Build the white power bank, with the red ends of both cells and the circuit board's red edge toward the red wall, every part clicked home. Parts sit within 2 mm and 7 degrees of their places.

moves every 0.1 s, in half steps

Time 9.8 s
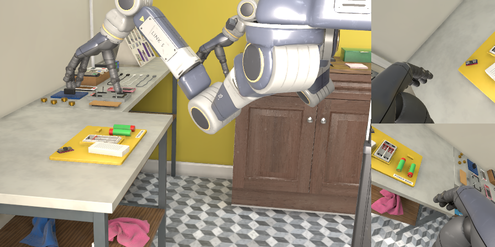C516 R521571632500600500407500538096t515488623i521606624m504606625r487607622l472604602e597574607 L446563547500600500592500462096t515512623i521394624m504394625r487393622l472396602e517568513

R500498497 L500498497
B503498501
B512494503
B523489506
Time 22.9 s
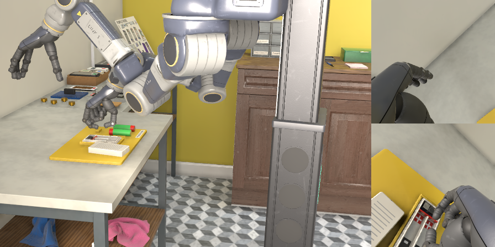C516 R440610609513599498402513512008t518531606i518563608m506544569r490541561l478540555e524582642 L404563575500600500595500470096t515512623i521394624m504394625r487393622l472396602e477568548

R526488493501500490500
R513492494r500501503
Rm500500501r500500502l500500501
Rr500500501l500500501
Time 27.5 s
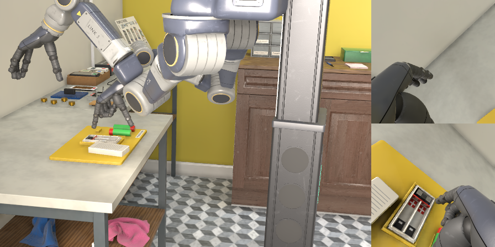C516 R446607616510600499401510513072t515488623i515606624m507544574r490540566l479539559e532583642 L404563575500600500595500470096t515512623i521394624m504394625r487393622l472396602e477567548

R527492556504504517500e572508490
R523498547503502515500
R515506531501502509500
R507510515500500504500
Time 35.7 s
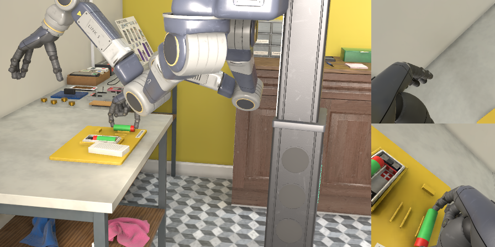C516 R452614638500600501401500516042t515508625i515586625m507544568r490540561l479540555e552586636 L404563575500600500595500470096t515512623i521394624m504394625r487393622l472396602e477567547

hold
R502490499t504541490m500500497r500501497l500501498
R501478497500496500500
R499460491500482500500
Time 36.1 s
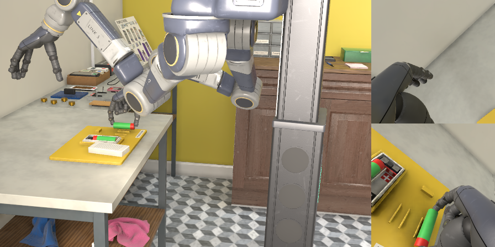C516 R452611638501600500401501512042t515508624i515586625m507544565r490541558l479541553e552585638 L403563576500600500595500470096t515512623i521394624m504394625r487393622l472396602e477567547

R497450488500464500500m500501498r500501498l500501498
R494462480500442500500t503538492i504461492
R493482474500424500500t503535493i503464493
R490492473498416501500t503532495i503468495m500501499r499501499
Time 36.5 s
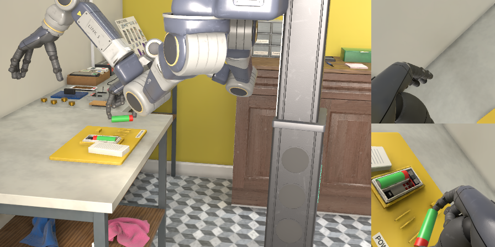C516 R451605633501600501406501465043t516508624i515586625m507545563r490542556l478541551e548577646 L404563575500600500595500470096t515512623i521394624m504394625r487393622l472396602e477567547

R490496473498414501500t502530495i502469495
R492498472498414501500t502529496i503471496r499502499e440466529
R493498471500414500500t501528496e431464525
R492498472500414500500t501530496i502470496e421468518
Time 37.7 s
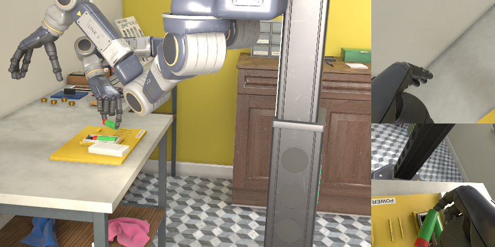C516 R444605616501600500570500428043t516508624i514586625m507545563r489543556l478542551e498551649 L403563575500600500595500470096t515512623i521394624m504394625r487393622l472396602e477567547

R491498475500416500500t501535494i504465494e423432462
R492500477498422501500t501534494i504467494e435446458
R495506477498434501500t501533494e449462461
R496510483500454500500e466484469
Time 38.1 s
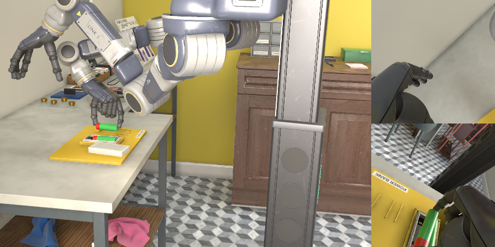C516 R442606611501600500597499475043t515508624i514586625m507545563r489543556l478542551e484538641 L403563575500600500595500470096t515512623i521394624m504394625r487393622l472396602e477568548

R498512489500472500500
R501510494500488500500
hold
R502498499501500502500
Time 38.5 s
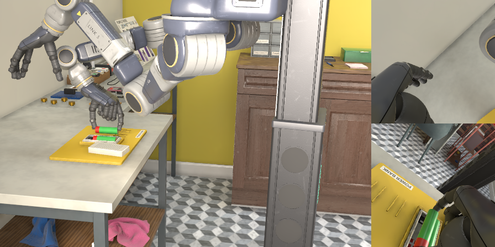C516 R442608611501600500599499484043t515508624i514586625m507545563r489543556l478542551e481539639 L404563575500600500595500470096t515512623i521394624m504394625r487393622l472396602e477568548

hold
hold
R502508499
R501516502
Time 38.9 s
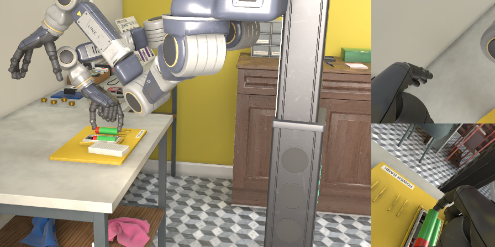C516 R442609611500600500599500484043t515508624i514586625m507545563r489543556l478542551e481539639 L404563575500600500595500470096t515512623i521394624m504394625r487393622l472396602e477568548

R503518501
R502518499
R501520497
R501518497
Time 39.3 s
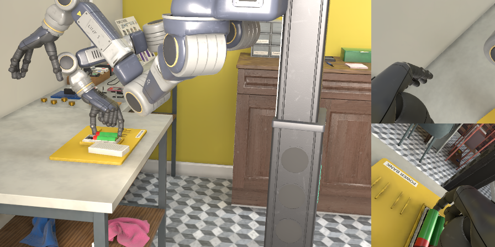C516 R442613611500600500599500484043t515508624i514586625m507545563r489543556l478542551e481541638 L404563575500600500595500470096t515512623i521394624m504394625r487393622l472396602e477568548

R501520497
R501522497t502536493i505464493
hold
Rt501528496i503471496
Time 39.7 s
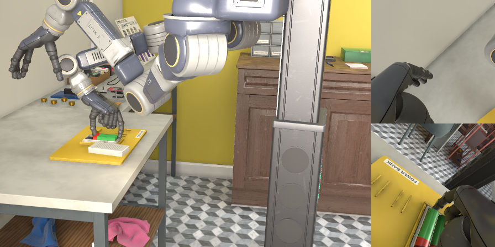C516 R442614611500600500599500484043t516508624i516586625m507545563r489543556l478542551e481543638 L404563575500600500595500470096t515512623i521394624m504394625r487393622l472396602e477568548

R502510499t500510500i500490500
R502504499t499499500i498501500
R502500499t500498500i499502500e495494496
R502496499t500497500i499503500
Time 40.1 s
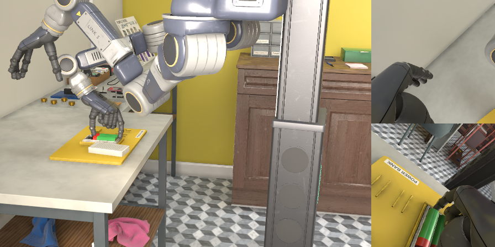C516 R442614611500600500599500484047t515506624i514589625m507545563r489543556l478542551e481542638 L403563576500600500595499470096t515512623i521394624m504394625r487393622l472396602e477568548

Rt500496500i500503500
Rt500489500i500511500m500499505r500498504l500499504
Rt500491500i501508500m500498507r500499503l500499503
Ri501504500m500498507r500498507l501498506
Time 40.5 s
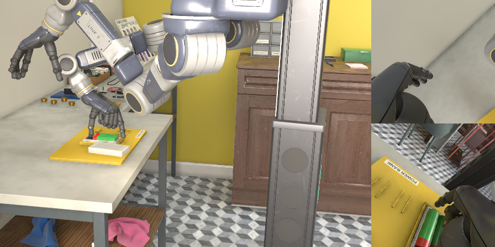C516 R442614611500600500599500484060t515496624i514599625m507544568r490542559l478541554e481541638 L404563575500600500595500470096t515512623i521394624m504394625r487393622l472396602e477567548

Rt500499500m500500506r500499504l501499503
R501496497m500500505r500500504l500500503
R502480496r500500502l500500502
R504462495500504500500r500500502l501499502
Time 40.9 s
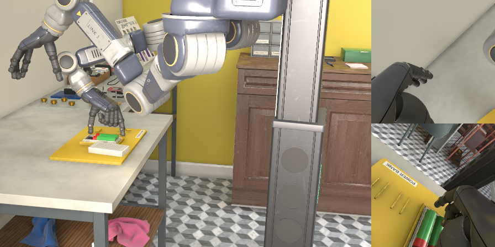C516 R442611611500600500599500484060t515496624i515598626m507543574r490541564l478540558e481541638 L403563575500600500595500470096t515512623i521394624m504394625r487393622l472396602e477567548

R510460482500532500500r500500502l501499502
R515470464500562500500r500500502e526502526
R520484457500580500500e540506536
R522494453500588500500r500499501e553518542
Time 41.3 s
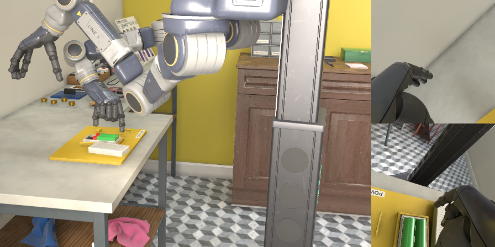C516 R445606604500600501579500439060t515496624i515598626m507543574r490541566l479539559e487540645 L404563575500600500595500470096t515512623i521394624m504394625r487393622l472396602e477567547

R522498450500590500500e564522544
R521498448500590500500e570518543
R521500448498590501500e575516540
R520500449498590501500e575508535
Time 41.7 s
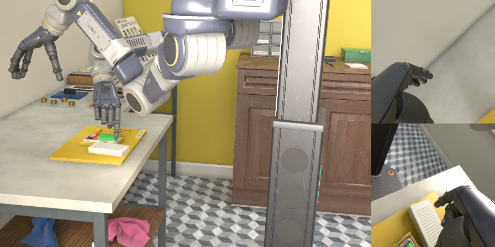C516 R449606593501600501523500403060t515496624i515598626m507543574r490540566l479539559e503544654 L404563575500600500595500470096t515512623i521394624m504394625r487393622l472396602e477567548

R520502454500584500500e569500529
R519506459501574502500e553494520
R514512470499554503500e533496510
R509514480498532501500
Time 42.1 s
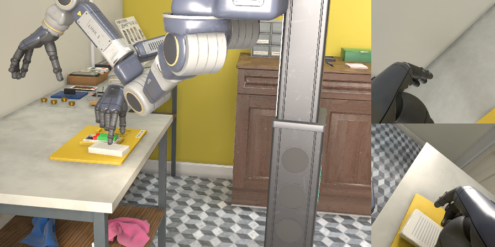C516 R453608586500600500474501403060t515496624i515598626m507543574r490540566l479539559e514542659 L404563575500600500595500470096t515512623i521394624m504394625r487393622l472396602e477567547

R503510491500516500500
R501504494
hold
hold
hold
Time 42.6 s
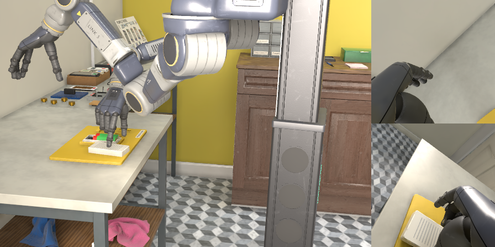C516 R453609585500600501470501405060t515496624i515598626m507543574r490540566l479539559e515542659 L404563575500600500595500470096t515512623i521394624m504394625r487393622l472396602e477567547

hold
hold
R501500497
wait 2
R503510498
R503520498
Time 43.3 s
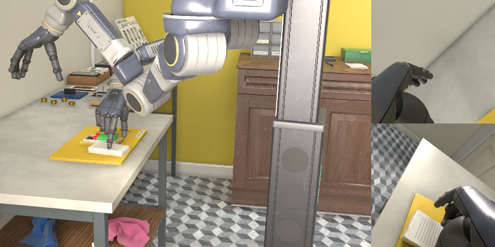C516 R453611585500600501470501404060t515496624i515598626m507543574r490540566l479539559e515543659 L404563575500600500595500470096t515512623i521394624m504394625r487393622l472396602e477567547

R502522499
R501522497t500505500i500497500
R501522497500500500500t500513500i500489500
R502518499i500489500
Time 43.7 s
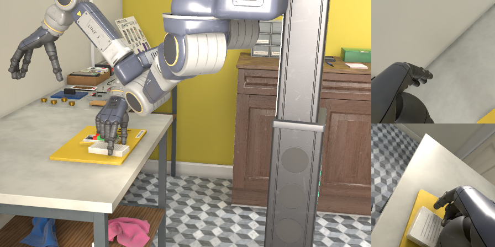C516 R453616585501600500470500404049t515504624i515591626m507543574r490540566l479539559e515547658 L404563575500600500595500470096t515512623i521394624m504394625r487393622l472396602e477567547

R503508498t500512500i500490500
Rt500512500i500489500
R501500497t500510500i500489500
Rt500504500i500497500
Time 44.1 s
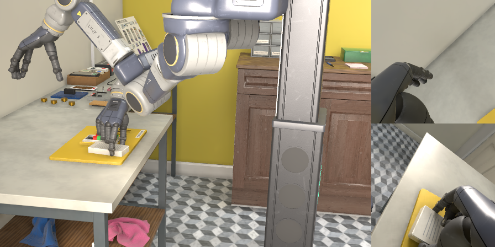C516 R453617585500600500470500404035t515513624i514582626m507543574r490540566l479539559e516548658 L404563575500600500595500470096t515512623i521394624m504394625r487393622l472396602e477567547

Rt501511499i501490499m500500497r500500497l500501498
Rt501519497i502482497l501500497
Rt501520497i502480497m500500497l501501497
Rt501523496i502478496m500500497r500500497l501501497
R502496499t502523496m500500497e498494501
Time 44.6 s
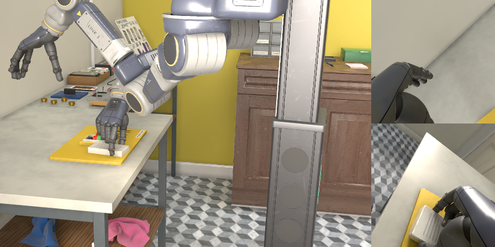C516 R453617585500600500470500404033t515515624i515581625m507543570r490540563l479540556e515548658 L404563575500600500595500470096t515512623i521394624m504394625r487393622l472396602e477567547

R501486497i502478496m500500497r500500497l500500498e497488502
R502474499m500500497r500501497l500500498e499486503
R496458512500496500500e505486504
R489450531500490500500m500500497r500501497l500501498e509482506
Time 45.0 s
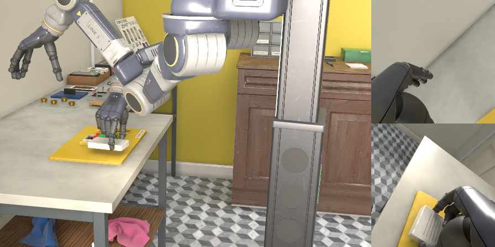C516 R452611586500600500472500404033t515514624i515580625m507544567r490541559l478540554e516544659 L403563575500600500595500470096t515512623i521394624m504394625r487393622l472396602e477567548

R480468553500486500500e504492502
R475490568500482500500e499508498
R481502555500486500500m500501498r500501498l500501498e495514496
R488506534500492500500e493506497
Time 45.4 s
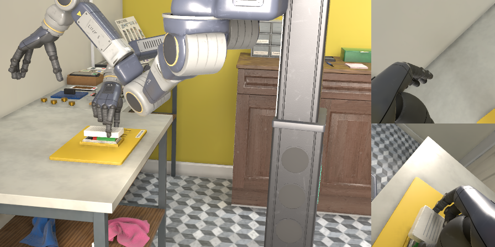C516 R448608599500600500483500402033t515514624i515580625m507544564r490541557l478541552e517544659 L403563576500600500595500470096t515512623i521394624m504394625r487393622l472396602e477567547

R496504512500496500500
hold
R502500496
hold
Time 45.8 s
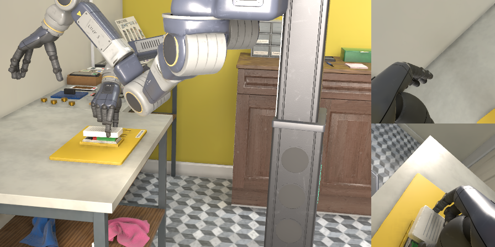C516 R447608601500600500484500401033t515514624i515580625m507545563r490542556l478542551e516545659 L404563575500600500595500470096t515512623i521394624m504394625r487393622l472396602e477567548

hold
R496502512
R491504527503498501500
R491510527
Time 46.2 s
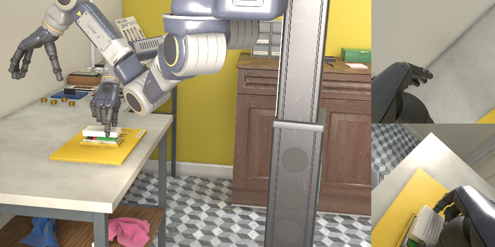C516 R446609605500600501485501401033t515514624i515580625m507545563r490542556l478542551e516545659 L404563575500600500595500470096t515512623i521394624m504394625r487393622l472396602e477567548

R494518520501498502500
R499518510
R501516502
R501512497
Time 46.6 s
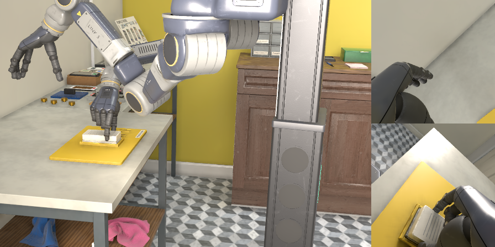C516 R445614607500600501486501401033t515514624i515580625m507545563r490542556l478542551e517548658 L404563575500600500595500470096t515512623i521394624m504394625r487393622l472396602e477567548

R501508497
R502504499
Rt500518497i502483498r500501500
R501500497t500506500i501494500
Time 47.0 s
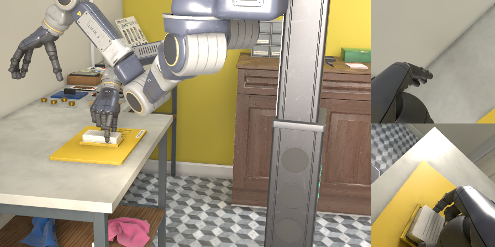C516 R445614607499600501486501401034t515514624i515581625m507545563r490542556l478542551e517548658 L404563575500600500595500470096t515512623i521394624m504394625r487393622l472396602e477567548

R501498497t500499500i500501500r500499500
Rt500498500i500502500r500499500
Rt500497500i500503500
Rt500496500i500504500
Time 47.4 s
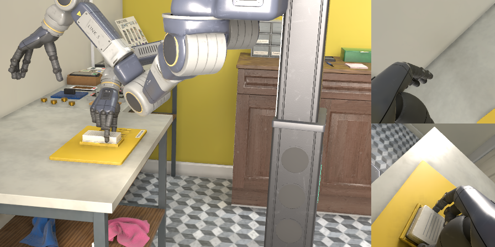C516 R445614607499600501486501401038t515511625i515584625m507545563r490542556l478542551e516548658 L403563575500600500595500470096t515512623i521394624m504394625r487393622l472396602e477568547

Rt500492500i500507500m500499505r500499502l500498504
Ri500505500m500500506r500499506l500499503
R502494499m500500506l501498506
R502484499m500500506l501499503e497486502
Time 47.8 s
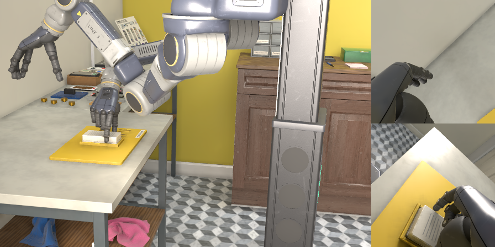C516 R445613608499600501486501401048t515504625i515589625m507544569r490541561l478540555e517548658 L404563575500600500595500470096t515512623i521394624m504394625r487393622l472396602e477567548

R498474501m500499505r500500502l500500502
R494476513r500500502l500500502
R488482526
R482490538499500498500m500500501r500500502
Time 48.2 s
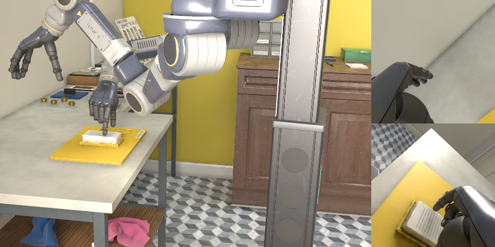C516 R443609612499600501486501401048t515504625i515589625m507543573r490541563l478539558e516545659 L404563575500600500595500470096t515512623i521394624m504394625r487393622l472396602e477567548

R481496541r500500502l500500502
R487500532r500500502
R491500520500500500500l501500501
R495498508
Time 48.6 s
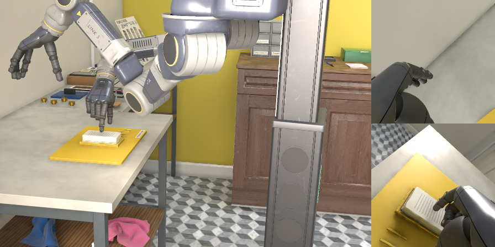C516 R440609619500600500486500401048t515504625i515589625m507543574r490541566l479539559e514546658 L403563575500600500595500470096t515512623i521394624m504394625r487393622l472396602e477567548

hold
hold
R503500498
R503508498
R503518498e496504498
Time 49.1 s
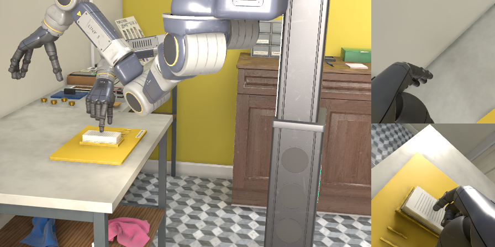C516 R440610619500600500486500401048t515504625i515589625m507543574r490541566l479539559e514546658 L404563575500600500595500470096t515512623i521394624m504394625r487393622l472396602e477567547

R502522499
R502526499
R502534499
R502538499
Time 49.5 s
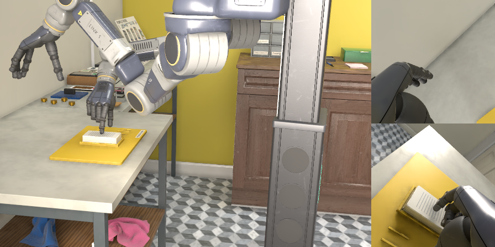C516 R440611619499600497486497401047t515504625i514588625m507543574r490541566l479539559e514548658 L404563575500600500595500470096t515512623i521394624m504394625r487393622l472396602e477567547

R500538500i501501501
R500534500
R502520499i501501501
R501506497
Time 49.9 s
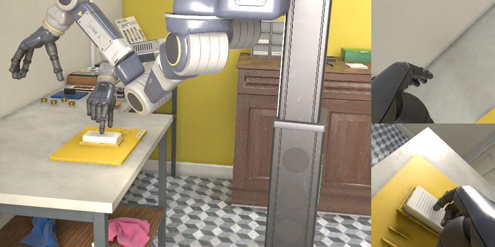C516 R440611619499600495486495401048t515504625i515589625m507543574r490541566l479539559e515549658 L404563575500600500595500470096t515512623i521394624m504394625r487393622l472396602e477567547

R501494497e492480503
R501484497e493472504
R502484496e497484502
hold
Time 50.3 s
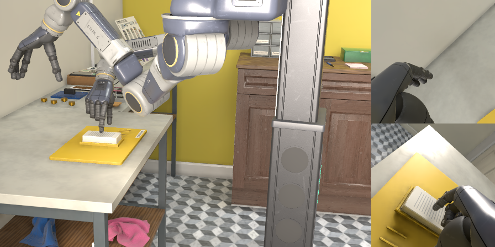C516 R440609619500600499486499401048t515504625i516590626m507543574r490541566l479539559e514545658 L403563575500600500595499470096t515512623i521394624m504394625r487393622l472396602e477567547

hold
R501498497
hold
hold
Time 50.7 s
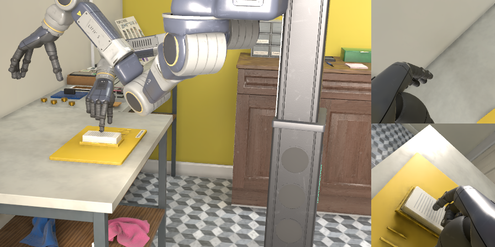C516 R440609619500600500486500401048t515504625i516590626m507543574r490541566l479539559e514545658 L404563575500600500595500470096t515512623i521394624m504394625r487393622l472396602e477567547

R501498497
hold
hold
R502480499
R500458504
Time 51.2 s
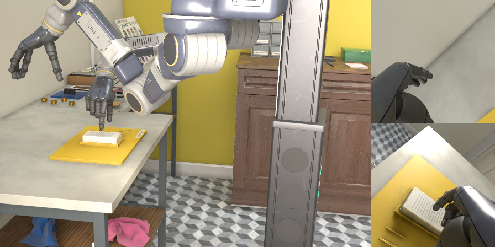C516 R440606619500600500486500401048t515504625i516590626m507543574r490541566l479539559e514545658 L403563575500600500595500470096t515512623i521394624m504394625r487393622l472396602e477567547

R505442526e504466507
R509434547
R512442559
R512456559
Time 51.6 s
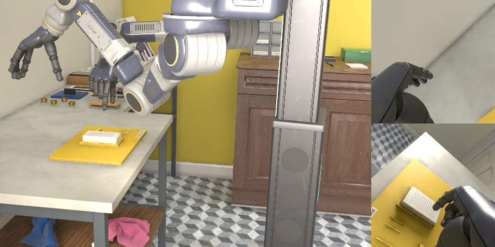C516 R441593630500600500486500401048t515504625i516590626m507543574r490541566l479539559e517538660 L404563575500600500595500470096t515512623i521394624m504394625r487393622l472396602e477567548

R509470547
R505482530
R503492512
hold
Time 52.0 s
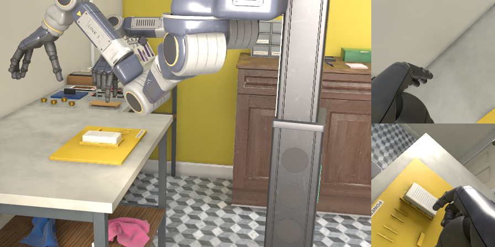C516 R442590636500600500486500401048t515504625i516590626m507543574r490541566l479539559e518536661 L403563575500600500595500470096t515512623i521394624m504394625r487393622l472396602e477567547

hold
hold
hold
hold
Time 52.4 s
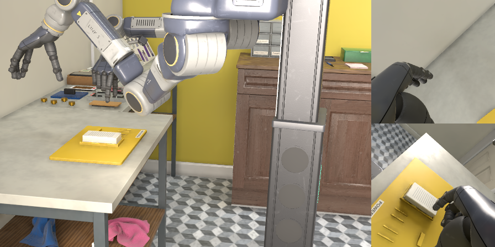C516 R442590636500600500486500401048t515504625i516590626m507543574r490541566l479539559e518536661 L404563575500600500595500470096t515512623i521394624m504394625r487393622l472396602e477567547

hold
hold
hold
hold
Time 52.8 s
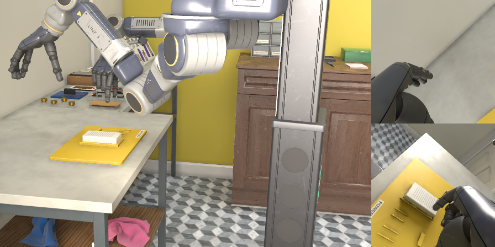C516 R442590636500600500486500401048t515504625i516590626m507543574r490541566l479539559e518536661 L404563575500600500595500470096t515512623i521394624m504394625r487393622l472396602e477567547

done
